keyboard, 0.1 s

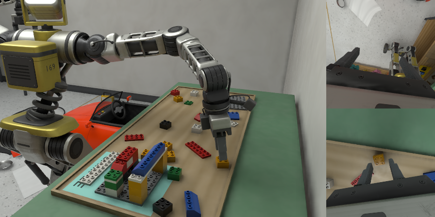R 160 392 672, 17 99 0, -1 0 -100, 44. L -699 199 1466, 0 100 0, 94 0 -35, 110. Base. Camera 1272, 0 37 93, 100 0 0

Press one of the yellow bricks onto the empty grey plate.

R> d1 f2 w1
